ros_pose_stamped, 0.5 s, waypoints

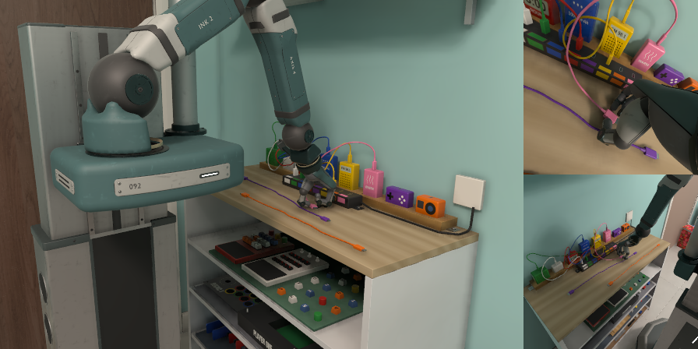R -24 522 -2, -26 -9 -96, 25 95 -16, 11, tips 18 29 106, 18 65 107, 6 44 74. Base. Camera 813 -273 376, -78 58 -24, 60 80 1
pose: {position: {x: -0.0243, y: 0.5222, z: -0.0016}, orientation: {x: -0.137, y: -0.981, z: 0.065, w: 0.122}}
gripper: {position: 0.0108}
thumb: {thumb_x: 0.0179, thumb_y: 0.0287, thumb_z: 0.1059}
index: {index_x: 0.0176, index_y: 0.0653, index_z: 0.1072}
middle: {middle_x: 0.0061, middle_y: 0.0438, middle_z: 0.0738}
base: {forward: 0.0000, left: 0.0000, turn_left: 0.000}

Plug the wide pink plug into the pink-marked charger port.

pose: {position: {x: -0.0239, y: 0.5237, z: -0.0032}, orientation: {x: -0.172, y: -0.973, z: 0.047, w: 0.150}}
gripper: {position: 0.0111}
thumb: {thumb_x: 0.0179, thumb_y: 0.0284, thumb_z: 0.1077}
index: {index_x: 0.0175, index_y: 0.0654, index_z: 0.1073}
middle: {middle_x: 0.0061, middle_y: 0.0432, middle_z: 0.0736}
